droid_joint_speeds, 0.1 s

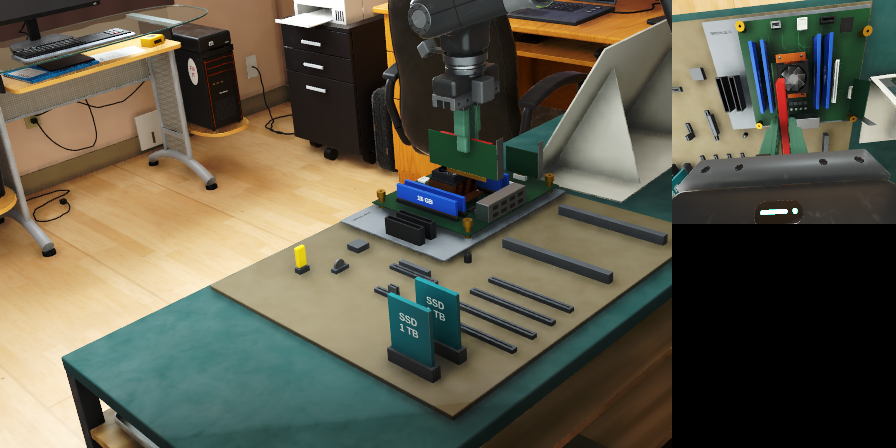R joints 1 44 64 0 71 -1, 650 -78 148, 0 0 -100, -1 -100 0, 12. Torso joints 475. Base. Camera -230 970 670, 69 -58 -43, -68 -73 -10

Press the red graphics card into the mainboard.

[0.35, 0.24, -0.44, 0.00, 0.20, -0.35, 1.00, 0.000, 0.000, 0.000, 0.00]
